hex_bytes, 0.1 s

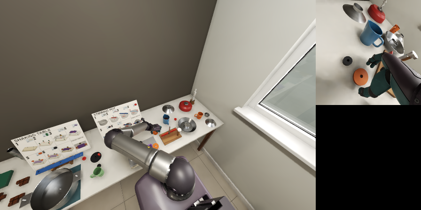R -21 951 571, 0 100 0, 83 0 56, 68, tips 15 5 124, 24 88 125, 6 88 125, -10 40 66, -21 39 59. Base. Camera 988, 0 71 71, 100 0 0

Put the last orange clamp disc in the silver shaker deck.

80480583F80080080048C800800800800800800800800800800800800800800800800800800
